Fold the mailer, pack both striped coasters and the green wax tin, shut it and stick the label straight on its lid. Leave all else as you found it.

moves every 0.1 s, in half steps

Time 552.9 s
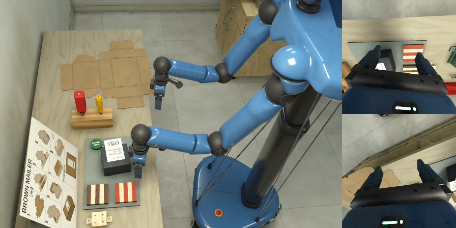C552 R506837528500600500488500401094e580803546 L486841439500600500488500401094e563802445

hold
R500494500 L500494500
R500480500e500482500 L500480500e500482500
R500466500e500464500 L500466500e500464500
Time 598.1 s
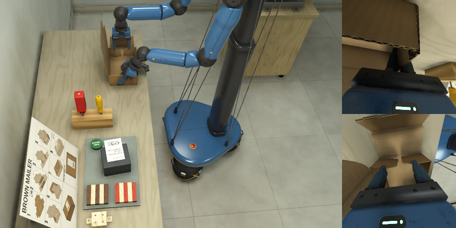C552 R453854637499600500599501515069e528797663 L452865583445584494512501401014e561801570

hold
L496506494498496499504
hold
hold
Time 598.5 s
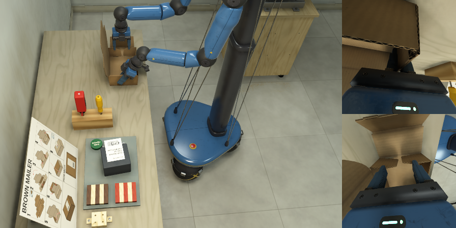C552 R453854637499600500599501515069e528797663 L452865583445584494512500401014e561801570

hold
hold
hold
hold
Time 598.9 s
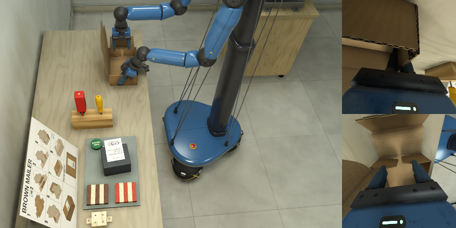C552 R453854637499600500599501515069e528797663 L453865583446584494512500401013e561801570

hold
L497510496500502500500
L497516501500506500500
L498526499
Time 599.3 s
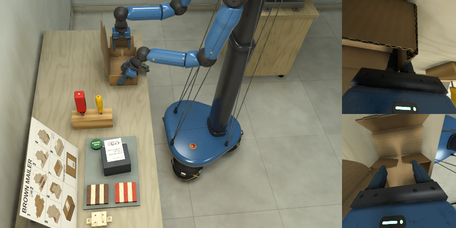C552 R453854637499600500599501516069e528797663 L452865583445583495510500400013e561801570

L498534499
L498542499
L501548498
L501546498
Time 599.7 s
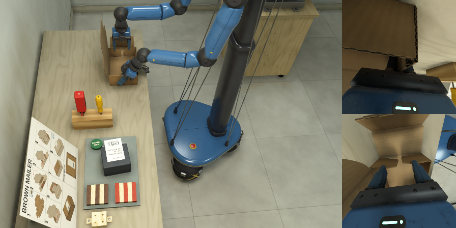C552 R453854637498600500599502516069e528797663 L452866583444583495510500400014e561801570

L501550498
hold
hold
hold
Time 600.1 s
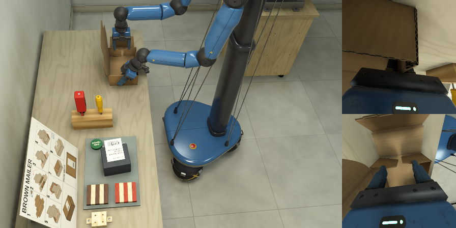C552 R453854637498600500599502516069e528797663 L452867583445583494510500400014e560801570

hold
hold
hold
hold
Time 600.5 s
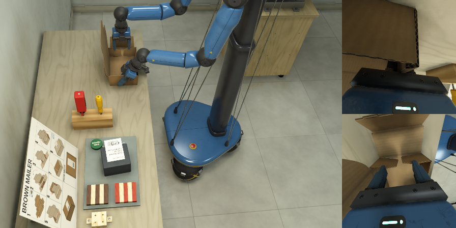C552 R453854637498600500599502516069e528797663 L452867583445584494510500401014e560801570

R504506502500500496525 L498534499
R503490504499506497500 L498528499
R496478509495536497500 L498526499
R498476519489568495500
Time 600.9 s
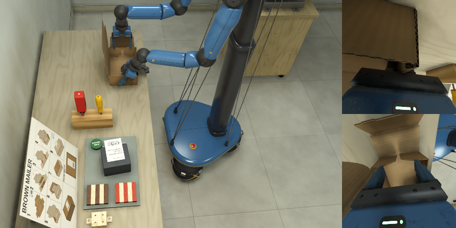C552 R454851638500600498600500504087e529797664 L452867583446584494510500400014e560802570

R499480526486582496500
R498484528485584495500
R496488527486584493500
R495494529486584493500
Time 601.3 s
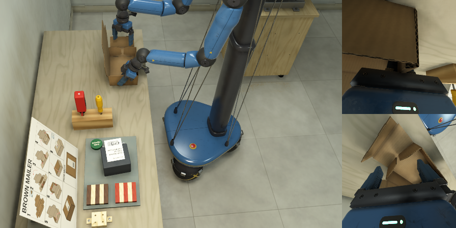C552 R454846644499599487582494443094e532798668 L452867583446584494510500400014e560801570

R495496531486584496500
R496500531487584494500
R495502533487584494500
R495510531487578494500
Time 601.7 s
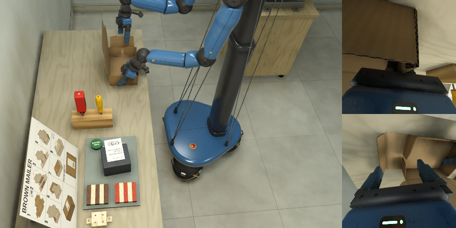C552 R455845651491598480531483406094e537800671 L452867583446584494510500400014e560801570

R493538519493548497500
R494562504
R496556485
R498542472
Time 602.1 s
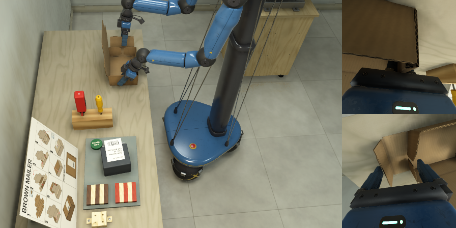C552 R454855652488597478510480403094e540801672 L452867583446584494510500400014e560801570

R497544479508500502500
R496554489517502501500
R495562496519500502500
R495556497517500501500
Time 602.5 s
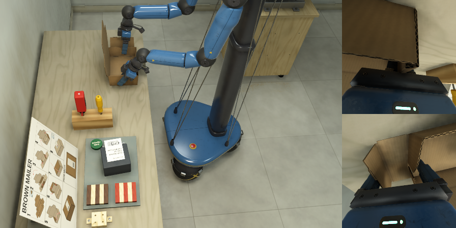C552 R454866649487598489510490401094e540801670 L452867583446584494510500400014e560801570

R496536489511502501500
R497512483
R498496486494500499500
R498484486486498498500
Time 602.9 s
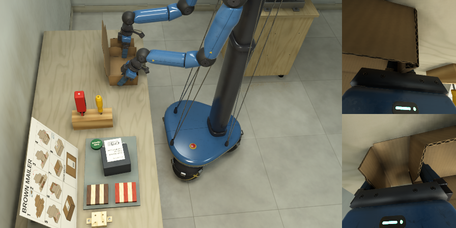C552 R454870648486599493509494401094e539800669 L452867583446584495509500400014e560801570

R498470486477498498500
R498462486469496496500
R500456482465496495500
R499454479464496496500
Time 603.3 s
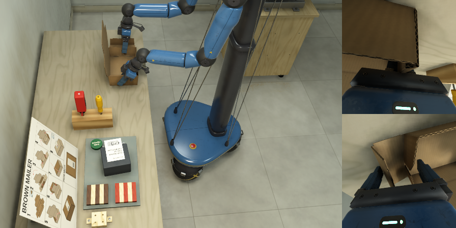C552 R455863648488597477510479403094e540801671 L452867583446584495509500400014e560801570

R498454475464496496500
R498458471465496495500
R500464467465496495500
R501472465462496496500
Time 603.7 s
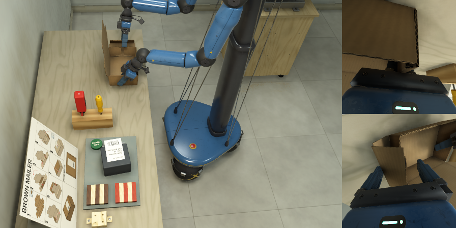C552 R455851643492588452511453412094e539800673 L452867583446584495509500400014e560801570

R501484465461496495500
R501494465461498493500
R503506466461496493500
R495502478463498494468
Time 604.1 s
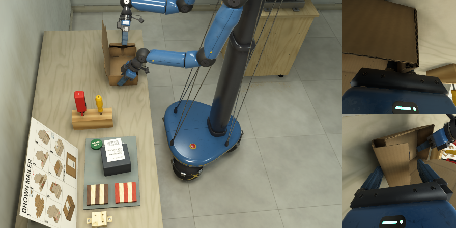C552 R456848637496573431511432428094e537800674 L452867583446584495509500400014e560801570

R493498490478500496500
hold
hold
hold
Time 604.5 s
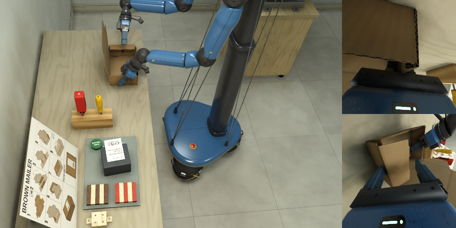C552 R456848636497566424510425435084e536800675 L452867583446584495509500400014e560801570

hold
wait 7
R494502499
hold
hold
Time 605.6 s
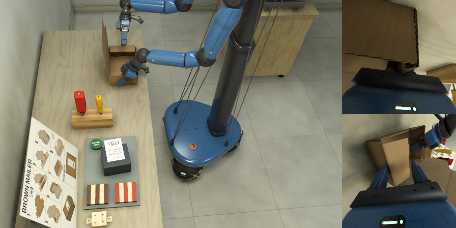C552 R456847636497566425510425435062e536800675 L452867583446584495509500400014e560801570

hold
R495510496519500502482
R495516496537502506500
R496522498546506510500
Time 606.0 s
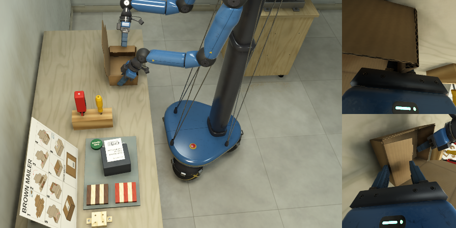C552 R456849636494578438512439422048e538800673 L452867583446584495509500400014e560801570

R493526501547508513487
R488530497544508519500
R482532496542510524496
R478532499538510527500
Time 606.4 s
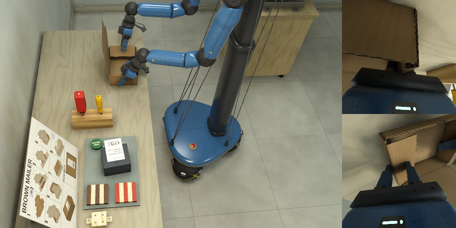C552 R454854636480592465512467406038e544801671 L452867583446584495509500400014e560801570

R475534497535510530493
R471536500528508531500
R468538498521506530491
R466538502516506527500
